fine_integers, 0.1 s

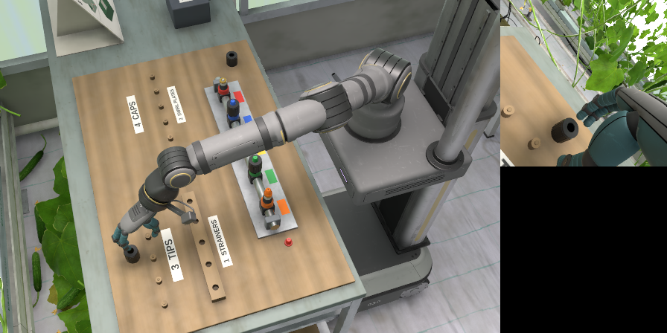R 680 179 77, 0 -1 -100, 99 12 0, 48, tips 13 9 104, 20 69 106, 6 70 106. Base. Camera 626 766 1135, -17 -54 -82, -95 30 0
67976,17890,7707,20841,23424,-151,4762,1266,933,10414,1998,6929,10562,578,6981,10568,0,0,0

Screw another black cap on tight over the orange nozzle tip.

70740,17953,5925,19173,24842,-34,4829,1274,927,10411,1996,6949,10563,575,6986,10563,12,-5,-2
